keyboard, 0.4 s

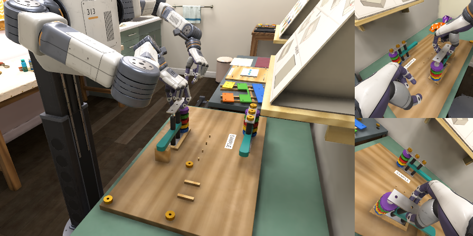R -3 396 869, 0 100 0, 94 0 -34, 27, tips 14 25 124, 23 66 125, 6 66 126, -10 42 56, -22 42 51. L 53 373 1064, -33 90 -26, -63 0 78, 15, tips 15 -26 125, 15 -68 125, 6 -43 74, -10 -41 66, -21 -39 60. Base. Camera 567, 0 46 89, 100 1 0

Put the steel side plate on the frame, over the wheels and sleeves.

R> d1 f7 w1 j1 x15
